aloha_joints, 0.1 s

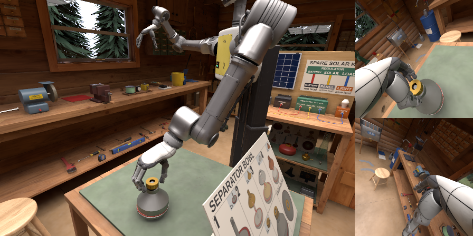R joints 62 74 -20 109 -105 99 -139, 565 -300 569, 1 0 -100, 100 0 1, 104, tips 9 -10 133, 25 112 135, 7 113 135, -11 113 131. L joints 66 86 -128 91 -22 -17 148, 536 577 127, 1 -1 -100, -96 -29 -1, 49, tips 13 -18 134, 25 -83 135, 7 -83 135, -11 -84 131. Torso joints 884. Base. Camera 522 1078 525, -12 -94 -33, -99 12 2
[1.153, 1.497, -2.229, 1.594, -0.392, -0.296, 2.589, 0.47, 0.013, -0.018, 0.134, 0.025, -0.083, 0.135, 0.007, -0.083, 0.135, -0.011, -0.084, 0.131, 1.090, 1.284, -0.351, 1.899, -1.840, 1.732, -2.426, 1.00, 0.009, -0.010, 0.133, 0.025, 0.112, 0.135, 0.007, 0.113, 0.135, -0.011, 0.113, 0.131, 0.884, 0.000, 0.000, 0.000]

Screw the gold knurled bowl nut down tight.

[1.237, 1.462, -2.334, 1.687, -0.087, -0.462, 2.490, 0.48, 0.013, -0.018, 0.134, 0.025, -0.084, 0.135, 0.007, -0.084, 0.135, -0.011, -0.083, 0.131, 1.089, 1.284, -0.350, 1.898, -1.840, 1.731, -2.427, 1.00, 0.009, -0.010, 0.133, 0.025, 0.112, 0.135, 0.007, 0.113, 0.135, -0.011, 0.113, 0.131, 0.884, 0.000, 0.000, -0.001]
